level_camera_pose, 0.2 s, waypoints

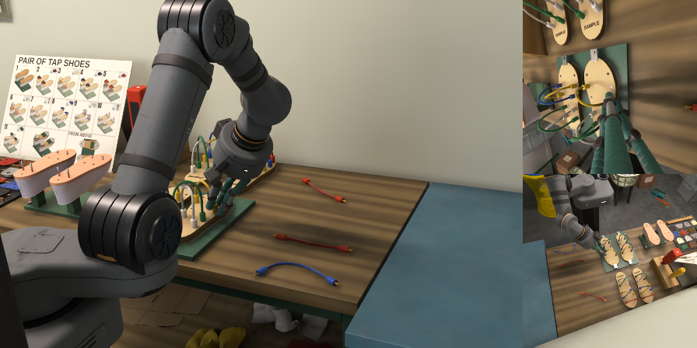R -121 548 1161, -37 84 40, 92 30 24, 14. Base. Camera 598, -2 39 92, 100 6 0
R470637540463584540592530524014 B500500500

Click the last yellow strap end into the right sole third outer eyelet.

R470641540464585538593529524000
